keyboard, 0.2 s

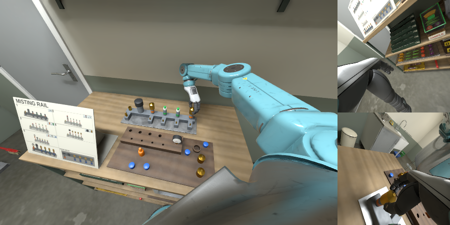R 142 464 487, 0 100 0, 27 0 -96, 39, tips 15 20 124, 23 74 125, 6 74 125. L -399 684 -189, 0 100 0, 50 0 -87, 96, tips 15 12 123, 21 -106 124, 4 -106 125. Base. Head -30 46. Camera 1437, 0 71 70, 100 0 0

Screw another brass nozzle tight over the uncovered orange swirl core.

R> x4 thumb 0 4 0 index 0 -3 0 middle 0 -3 0
